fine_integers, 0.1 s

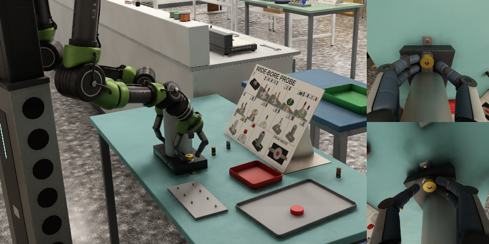R 362 -191 821, 6 10 -99, -87 49 0, 31, tips 0 -25 145, 12 24 146, -12 23 146. L 404 -22 820, -5 -12 -99, 94 -35 0, 32, tips 0 25 145, 12 -24 146, -12 -24 146. Base. Camera -589 -1434 1511, 56 75 -34, 79 -61 -5
36244,-19100,82084,-15395,26158,917,3133,0,-2492,14505,1152,2356,14597,-1151,2346,14633,40433,-2166,82016,25170,17541,-1603,3165,0,2464,14546,1151,-2424,14644,-1152,-2398,14620,0,0,0

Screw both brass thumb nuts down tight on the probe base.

36241,-19106,82084,-15394,26156,924,3147,0,-2464,14507,1151,2288,14586,-1151,2326,14586,40513,-1782,81962,24605,18289,-1578,2808,0,2064,14446,1151,-2124,14644,-1152,-2198,14620,5,-14,0
